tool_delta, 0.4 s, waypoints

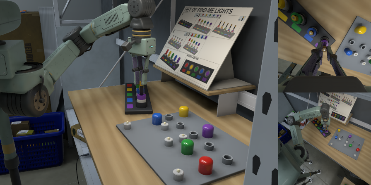R 7 258 881, 0 100 0, 72 0 -70, 11. Base. Camera 376, 0 33 94, 100 1 0

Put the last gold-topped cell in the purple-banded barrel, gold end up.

R500499528500500500496
